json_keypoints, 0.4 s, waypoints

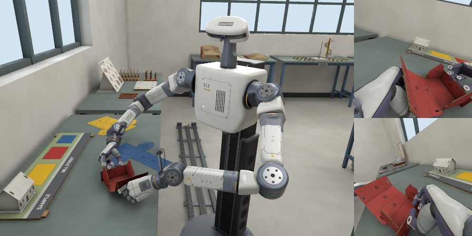R 526 -199 43, 5 79 -61, 99 5 14, 0, tips 18 36 103, 19 60 106, 7 44 69, -10 41 61, -21 40 56. L 552 -52 34, -10 -74 -66, -99 15 -2, 20, tips 16 -23 106, 17 -71 108, 6 -44 74, -10 -40 66, -21 -39 59. Base. Camera 1036 708 673, -65 -67 -36, -73 69 2
{"right": {"points": [520.1, -294.0, 116.3, 516.4, -199.3, 41.9, 536.4, -198.4, 44.9], "thumb": [17.6, 36.2, 102.9], "index": [18.9, 59.5, 105.7], "middle": [6.6, 43.6, 69.4], "ring": [-9.6, 40.6, 61.4], "little": [-21.4, 39.7, 56.0]}, "left": {"points": [564.2, 37.1, 113.1, 532.3, -48.9, 33.2, 571.4, -54.9, 33.9], "thumb": [16.3, -22.9, 106.2], "index": [16.7, -71.1, 107.7], "middle": [6.3, -43.8, 74.5], "ring": [-9.6, -40.0, 66.1], "little": [-21.2, -38.9, 59.4]}, "base": [0.0, 0.0, 0.000]}

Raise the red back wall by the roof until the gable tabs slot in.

{"right": {"points": [520.0, -291.7, 104.4, 513.2, -197.4, 29.7, 535.3, -196.2, 32.5], "thumb": [17.8, 34.1, 105.5], "index": [17.9, 59.1, 106.9], "middle": [6.6, 43.6, 68.1], "ring": [-9.6, 41.6, 60.4], "little": [-21.4, 39.6, 55.0]}, "left": {"points": [554.7, -28.4, 126.6, 526.0, -96.2, 29.9, 564.3, -102.2, 30.5], "thumb": [16.8, -22.6, 106.3], "index": [16.7, -70.2, 107.7], "middle": [6.2, -44.1, 74.2], "ring": [-9.6, -39.9, 66.5], "little": [-20.7, -38.9, 59.4]}, "base": [-0.1, -0.2, 0.000]}
